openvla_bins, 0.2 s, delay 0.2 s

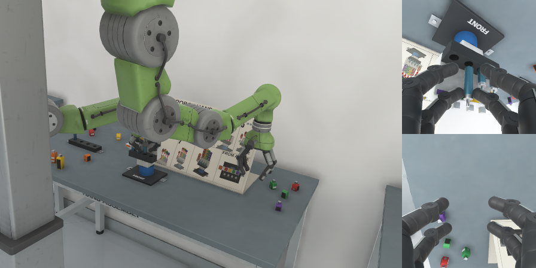R 178 126 1194, -9 93 35, -87 -24 42, 48, tips 19 -32 146, 18 32 147, -18 32 147, -18 -32 146. L -207 41 1336, -14 57 81, -99 -5 -14, 25, tips 18 21 147, 18 -21 147, -18 -14 148, -18 12 147. Base. Camera 1442, 9 -93 -35

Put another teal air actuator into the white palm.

128 128 128 128 128 128 96 128 128 128 128 128 128 128 128 128 128 128 128 127 131 129 128 129 127 52 128 128 128 128 128 128 128 128 128 128 128 128 128 128 128
